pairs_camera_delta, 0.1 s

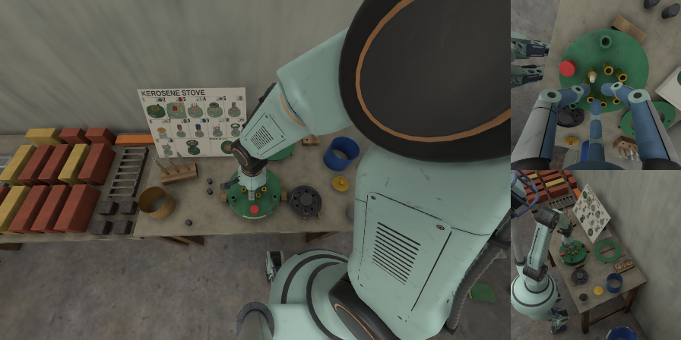R -12 62 649, -1 45 89, 2 -89 45, 20, tips 0 -19 146, 16 9 146, -16 9 146. Base. Head 0 62. Camera 747, 0 -46 -89

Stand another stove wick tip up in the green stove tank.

position x=+28 y=-37 z=+9 rotation rx=-0.1 ry=+0.1 rz=+0.0 grip=+1 thumb thumb_x=+0 thumb_y=+0 thumb_z=+0 index index_x=+0 index_y=+0 index_z=+0 middle middle_x=+0 middle_y=+0 middle_z=+0 | base forward=+0 left=+0 turn_left=+0.0 | head pan=-0.1 tilt=-0.2
